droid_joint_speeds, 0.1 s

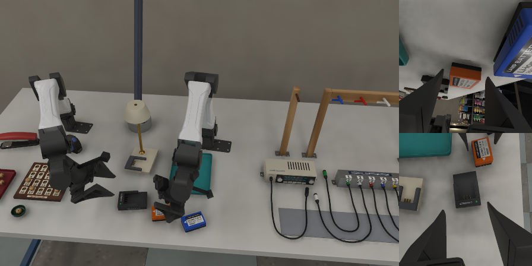R joints 29 40 69 63 56 104, 417 45 98, -17 55 -82, 96 29 0, 75. L joints 1 18 109 41 57 -68, 427 236 20, 17 -55 -82, 95 30 0, 75. Camera 1117 453 975, -75 -13 -65, -18 98 1

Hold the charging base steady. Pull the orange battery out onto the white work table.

[0.00, 0.00, 0.00, 0.00, 0.00, 0.00, 0.00, -0.04, 0.00, 0.00, 0.10, 0.00, -0.08, 0.01]
